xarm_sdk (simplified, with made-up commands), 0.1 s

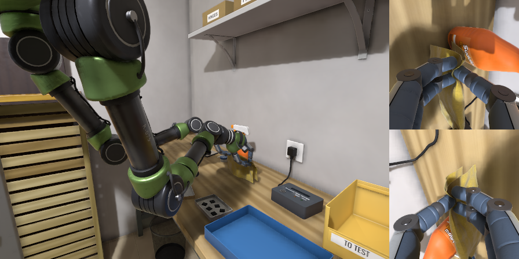R 689 -154 903, 52 -22 -83, -73 39 -56, 0, tips 0 -7 146, 12 5 147, -12 5 147. L 747 -13 902, 51 -21 -83, 71 -44 55, 0, tips 0 8 146, 12 -5 147, -12 -4 146. Camera -73 -571 1237, 70 67 -22, 69 -73 -2
right.set_servo_cartesian([688.7, -154.0, 902.8, -145.8, 2.4, -116.1])
right.set_gripper_position(0)
right.move_thumb(0.0, -7.3, 145.9)
right.move_index(11.5, 5.4, 146.9)
right.move_middle(-11.5, 4.6, 146.9)
left.set_servo_cartesian([747.3, -12.9, 901.7, 146.5, -4.4, 60.9])
left.set_gripper_position(0)
left.move_thumb(0.0, 8.1, 145.6)
left.move_index(11.5, -5.0, 146.7)
left.move_middle(-11.5, -4.0, 146.3)

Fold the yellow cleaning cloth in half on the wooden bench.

right.set_servo_cartesian([678.0, -150.3, 897.0, -143.6, 2.2, -116.0])
right.move_thumb(0.0, 2.3, 141.8)
right.move_index(11.5, -1.9, 143.9)
right.move_middle(-11.5, -2.6, 143.9)
left.set_servo_cartesian([736.8, -8.1, 895.8, 144.0, -4.6, 60.6])
left.move_thumb(0.0, -1.9, 141.1)
left.move_index(11.5, 2.2, 143.9)
left.move_middle(-11.5, 2.4, 143.2)
